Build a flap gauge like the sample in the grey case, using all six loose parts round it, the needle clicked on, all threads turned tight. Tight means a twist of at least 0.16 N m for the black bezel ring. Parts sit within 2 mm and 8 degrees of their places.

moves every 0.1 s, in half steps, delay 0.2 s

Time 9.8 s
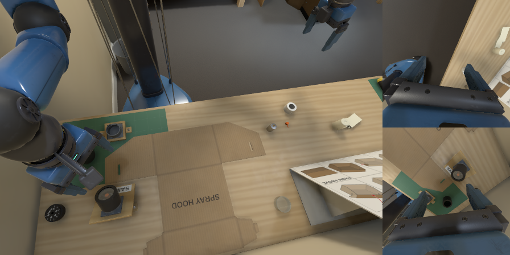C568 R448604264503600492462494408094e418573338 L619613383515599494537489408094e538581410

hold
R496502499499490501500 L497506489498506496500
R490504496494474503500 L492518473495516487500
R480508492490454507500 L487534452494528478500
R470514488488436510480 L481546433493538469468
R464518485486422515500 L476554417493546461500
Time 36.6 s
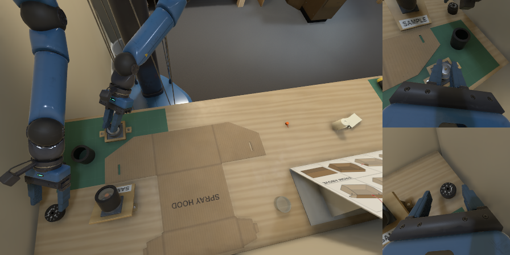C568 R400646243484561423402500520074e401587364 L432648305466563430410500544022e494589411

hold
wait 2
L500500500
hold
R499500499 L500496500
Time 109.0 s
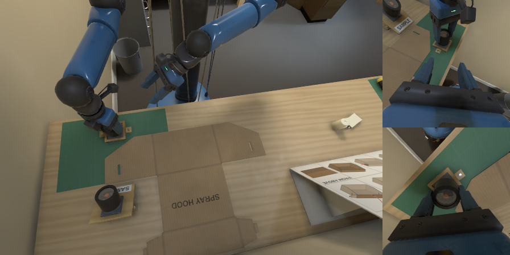C568 R433649307499600500585500447059e439589387 L467630331430561462453500588059e570585403

R501500501500618500500
R501500501500618500500
R500500500500616500500
R500500500501616499500
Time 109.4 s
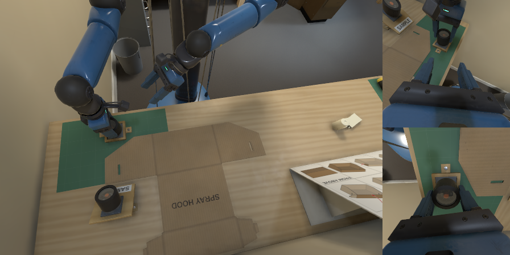C568 R433649307500600500500500400059e439589387 L467630331430561462453500588059e570585403

R500500500500618500500
R503500500500618500500
R501500499500618500500
R500500500500608500500
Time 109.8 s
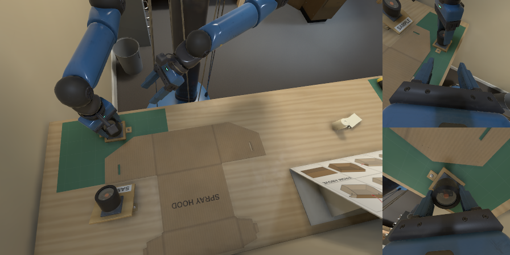C568 R433649307500600500422500437059e439589387 L467630331430561462453500588059e570585403

R500500500500568500500
hold
hold
R500500500500500500500
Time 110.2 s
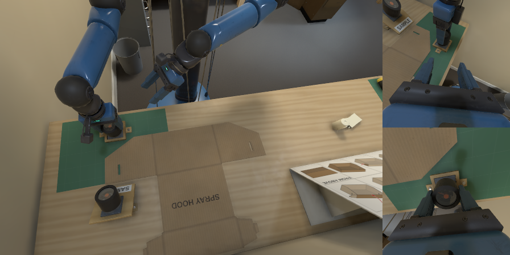C568 R433649307500600500401500485059e439589387 L467630331430560462452500588059e570585403

hold
hold
hold
R500500500500500500509
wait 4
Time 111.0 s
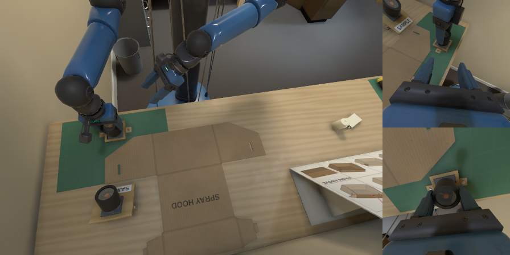C568 R433649307500600500401500485066e439589387 L467630331430560462453500588059e570585403

hold
R500498500500492500500
R500498500500450500500
R500500500500406500500
R500500500500388500500
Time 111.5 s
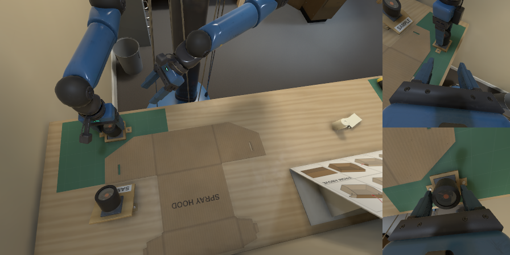C568 R433649307500600500405500469068e439589387 L467630331430560462453500588059e570585403

R500500500500386500500
R500500500500384500500
R501500501500384500500
R501498501500384500500
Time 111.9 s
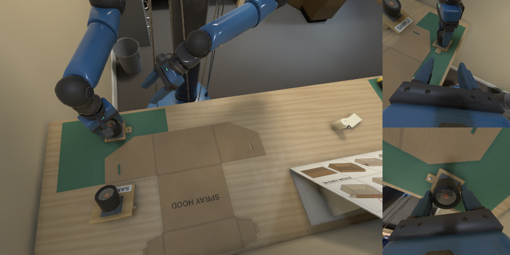C568 R433649307500600500452500412068e439589387 L467630331430560462453500588059e570585403

R500498500500384500500
R500500500500384500500
R500500500500394500497
R500500500500434500500
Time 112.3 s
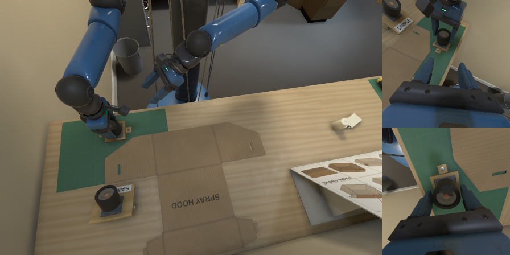C568 R433649307500600500538500407068e439589387 L467630331430560462453500588059e570585403

R500500500500476500500
hold
hold
R500500500500502500497
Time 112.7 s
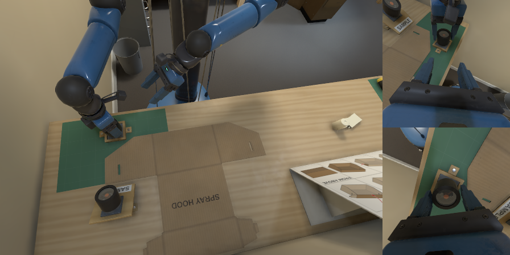C568 R433649307500600500572500431065e439589387 L467630331430560462453500588059e570585403

hold
R500498500500500500497
hold
R500500500500500500497
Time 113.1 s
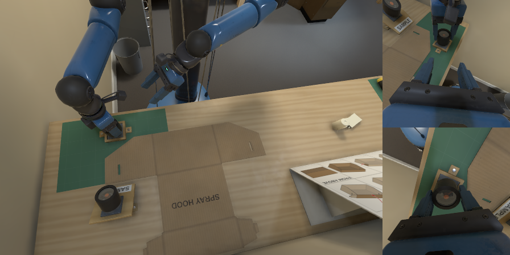C568 R433649307500600500571500430059e439589387 L467630331430560462453500588059e570585403

hold
R500500500500500500497
R500500500500508500500
R500500500500544500500
R500502500500582500500
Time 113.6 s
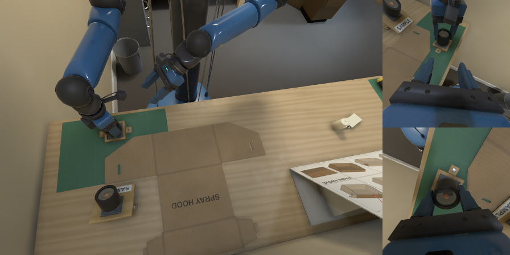C568 R433649307500600500571500430059e439589387 L467630331430560462453500588059e570585403

R500502500500600500500
R500502500500602500500
R500502500500602500500
R500502500500604500500
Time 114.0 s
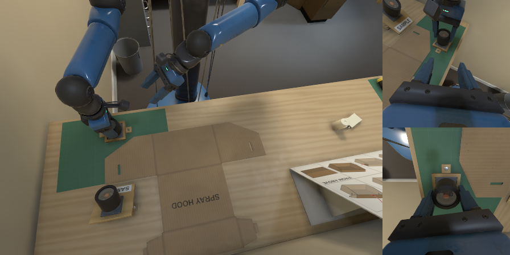C568 R433649307500600500517500402059e439589387 L467630331430560462453500588059e570585403

R500502500500604500500
R501502501500598500500
R501502501500572500500
R501502501501544499500
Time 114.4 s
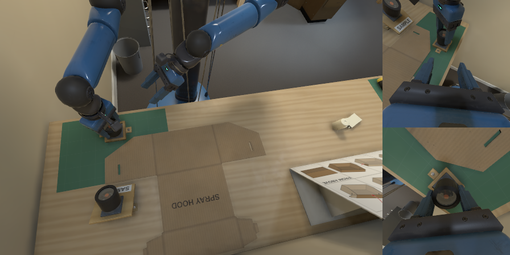C568 R433649307500600500443500418059e439589387 L467630331430561462453500588059e570585403

R501500501501522499500
hold
R500502503500504500500
hold
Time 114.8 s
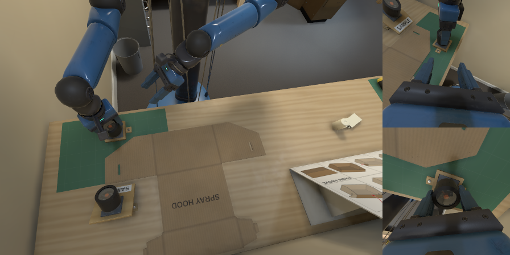C568 R433649307500600500423500436059e439589386 L467630331430561462452500588059e570585403

R500500503500504500510
R500500503500504500509
hold
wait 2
R500500500
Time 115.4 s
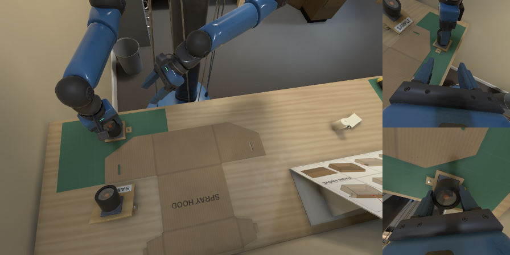C568 R433649307500600500422500437068e439589387 L467630331430561462453500588059e570585403

R501498499
R501490499
R500480500
R499468501
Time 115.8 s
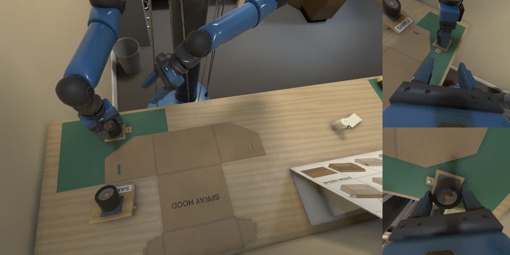C568 R433649307500600500422500438068e439589387 L467630331430560462453500588059e570585403

R499460499
R494456486
R486456468500502500500
R473466439500506500500
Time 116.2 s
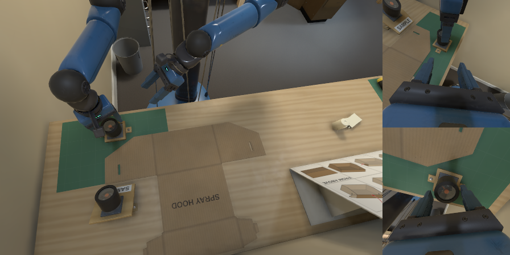C568 R433642307500600500422500438068e439588386 L467630331430560462453500588059e570585403

R462476415501508499500
R461482413500508500500
R467486427500506500500
R477490451500504500500
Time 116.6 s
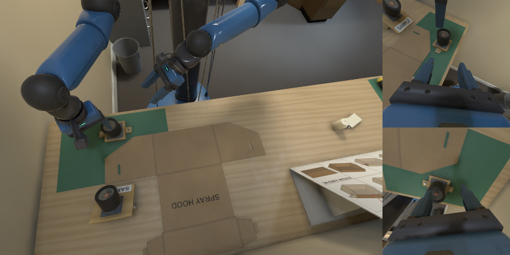C568 R427635292501600500419501441068e436583369 L467630331430560462452500588059e570585403

R485490469
R492494485499502501500
hold
hold
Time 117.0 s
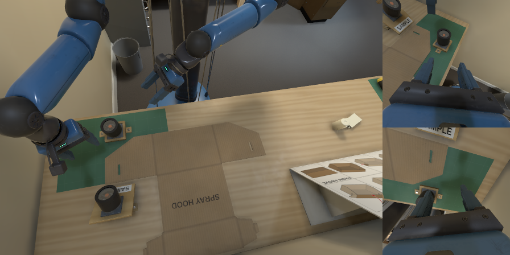C568 R422633282500600500418501443068e434579361 L467630331430561462452500588059e570585403

hold
hold
hold
hold
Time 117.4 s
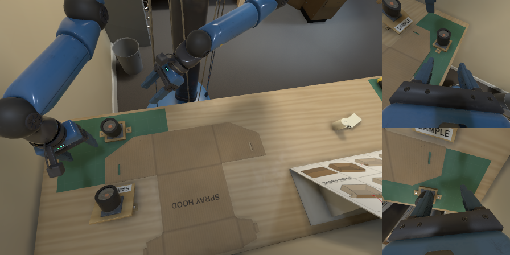C568 R422633282500600500417500444068e434579361 L467630331430561462452500588059e570585403

hold
hold
hold
hold
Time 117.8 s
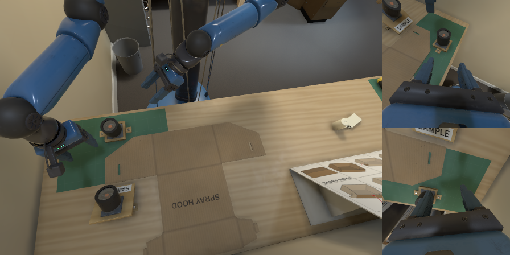C568 R422633282500600500417500444068e434579361 L467630331430560462453500588059e570585403

hold
hold
hold
hold
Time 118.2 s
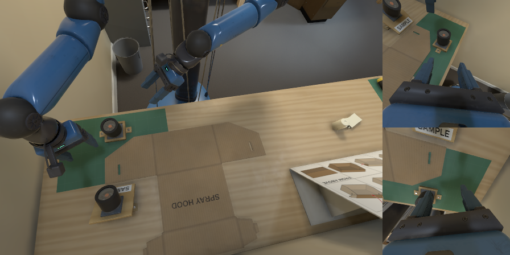C568 R422633282500600500417500444068e434579361 L467630331430561462453500588059e570585403

done
